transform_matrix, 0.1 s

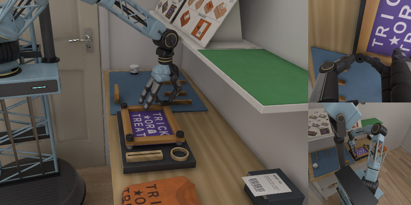R 332 667 90, 2 7 -100, -2 -100 -7, 24, tips 0 -24 175, 30 103 173, 0 23 177, -30 106 171. Base. Camera 1329 225 621, -83 32 -45, 34 94 4
matrix: 1.000 -0.019 0.015 0.332 -0.020 -0.998 0.067 0.667 0.014 -0.067 -0.998 0.090; gripper: 0.024; thumb: 0.000 -0.024 0.175; index: 0.030 0.103 0.173; middle: 0.000 0.023 0.177; ring: -0.030 0.106 0.171
base: 0.000 0.000 0.000

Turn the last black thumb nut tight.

matrix: 0.991 -0.132 0.011 0.330 -0.133 -0.989 0.066 0.668 0.002 -0.067 -0.998 0.091; gripper: 0.010; thumb: 0.000 -0.013 0.171; index: 0.030 0.108 0.170; middle: 0.000 0.005 0.170; ring: -0.030 0.101 0.174
